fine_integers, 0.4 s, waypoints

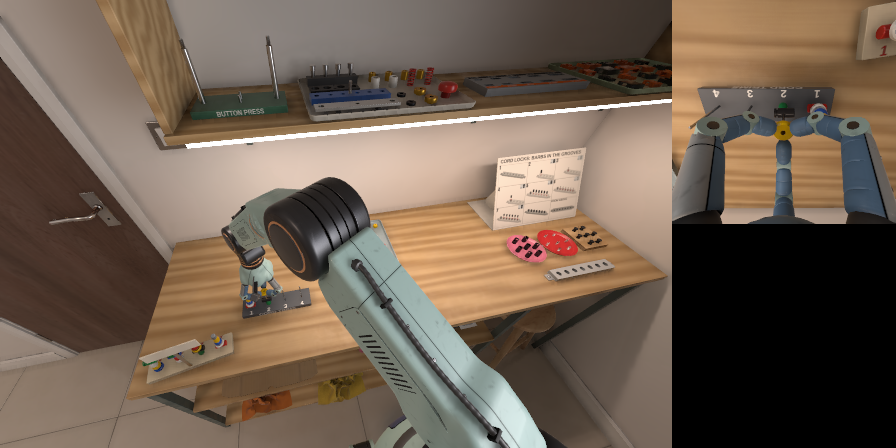R 467 353 86, -5 0 -100, 45 89 -2, 18, tips 0 -18 132, 14 8 132, -15 8 132. Base. Camera 48 197 774, 70 -11 -71, -16 -99 0
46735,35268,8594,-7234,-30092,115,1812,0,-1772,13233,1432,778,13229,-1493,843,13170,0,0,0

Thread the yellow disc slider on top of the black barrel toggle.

46748,35283,7841,-7226,-30102,108,315,0,-1511,13104,1072,624,12995,-1050,591,12904,-7,-14,0
